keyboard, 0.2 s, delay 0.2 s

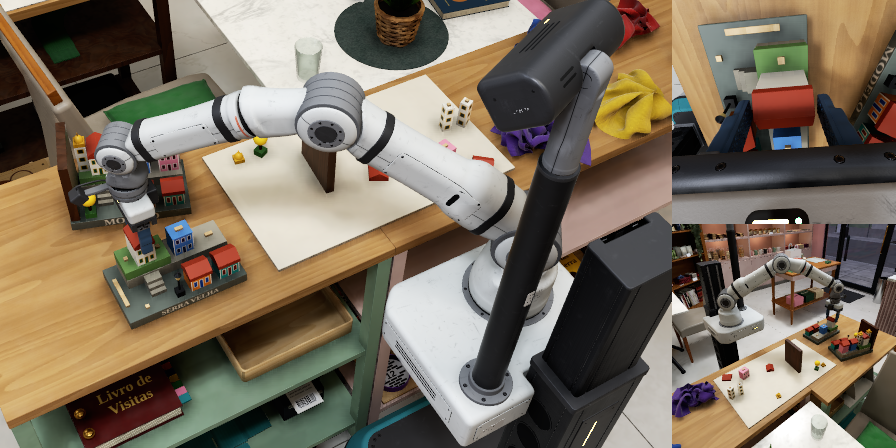R -300 1307 1066, 2 100 1, -51 0 86, 64. Base. Camera 1437, 4 76 64, 100 -5 0

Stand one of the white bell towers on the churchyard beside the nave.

> d18 r30 w14
